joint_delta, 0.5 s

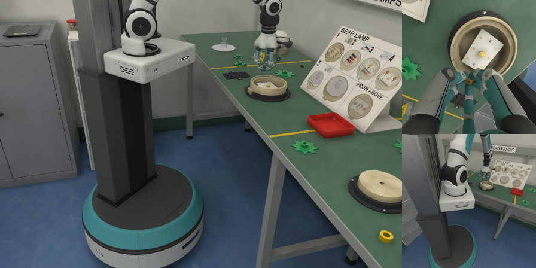R joints -47 26 108 1 44 -161, 412 383 896, 3 4 -100, -88 -47 -4, 13, tips 0 -14 146, 13 -4 145, 9 12 146, -9 12 146, -14 -5 145. Torso joints 631. Base. Camera 971 -932 1387, -48 71 -51, 82 57 2

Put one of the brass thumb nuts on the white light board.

R513551490489486458487t500507496i494502497m496494496r503493496l507503496 B500500500
